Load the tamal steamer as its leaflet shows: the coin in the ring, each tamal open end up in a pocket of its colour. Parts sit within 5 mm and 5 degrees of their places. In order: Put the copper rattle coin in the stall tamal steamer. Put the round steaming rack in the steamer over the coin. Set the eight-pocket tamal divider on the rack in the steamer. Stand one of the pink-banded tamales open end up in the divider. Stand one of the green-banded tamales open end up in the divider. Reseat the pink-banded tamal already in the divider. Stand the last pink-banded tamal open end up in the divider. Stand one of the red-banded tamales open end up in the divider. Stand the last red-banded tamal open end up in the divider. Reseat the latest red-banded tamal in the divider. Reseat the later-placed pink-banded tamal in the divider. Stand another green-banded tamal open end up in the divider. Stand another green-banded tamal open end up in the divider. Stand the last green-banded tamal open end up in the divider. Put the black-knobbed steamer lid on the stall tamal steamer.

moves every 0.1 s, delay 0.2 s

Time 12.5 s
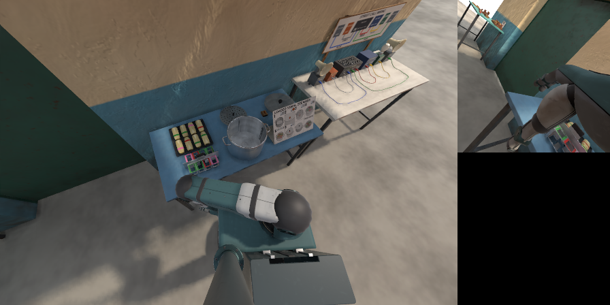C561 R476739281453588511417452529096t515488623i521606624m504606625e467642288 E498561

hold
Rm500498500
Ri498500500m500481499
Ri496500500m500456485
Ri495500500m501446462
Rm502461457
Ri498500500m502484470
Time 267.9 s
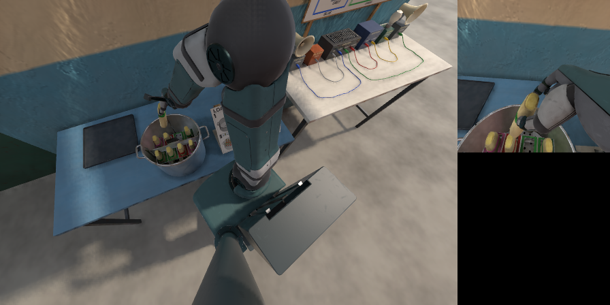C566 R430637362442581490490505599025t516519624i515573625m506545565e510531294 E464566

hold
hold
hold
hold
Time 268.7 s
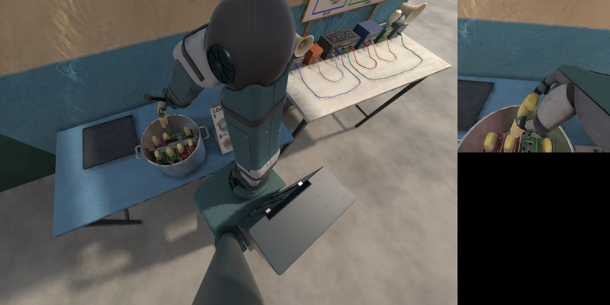C566 R430636362442581490490505599025t516519624i515573625m506545565e509531295 E464566

R501526500500500500500
R500525500501496494500
R500522501501492489500
R499520501502489486500
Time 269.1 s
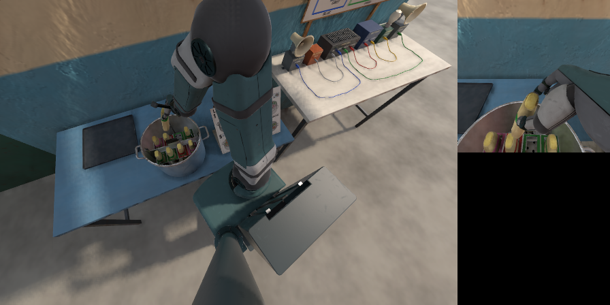C566 R430644362437578492494505600025t516519624i515573625m506545565e503533301 E464566

R499520501502488486500
R499518501503488487500
R499517501503488488500
R499513500502490491500
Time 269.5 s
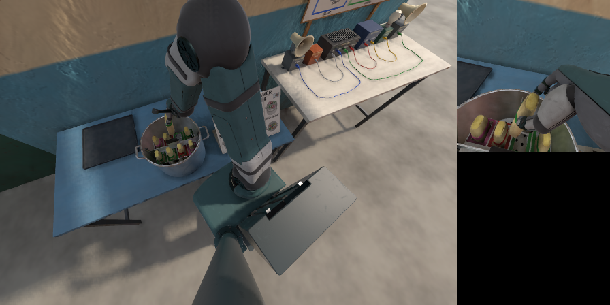C566 R430655362454588487481505598025t516519624i515573625m506545565e498536306 E464566

R499509500502493494500
R500505500501496497500t499506499
R501501500501498498500
hold
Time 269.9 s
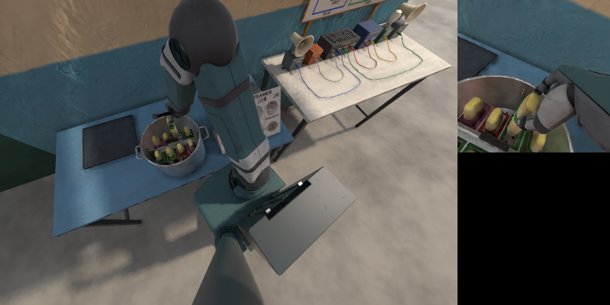C566 R431661362469594484468505594025t516519624i515573625m506545565e494538310 E464566

R500499500500500500500
hold
hold
R501497500499504503500
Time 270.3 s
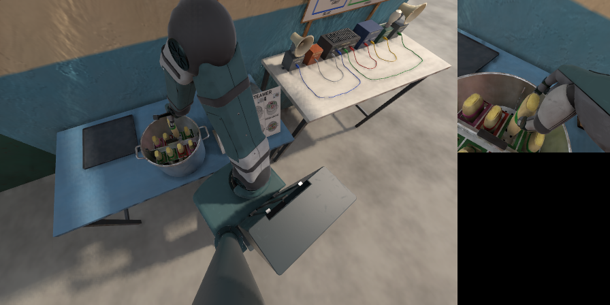C566 R431662362471594484466505594025t515519624i515573625m506545565e494538310 E464566

R502494500498508507500
R502492500497512510500
R502491499497513513500
R502490499497513514500t502506499
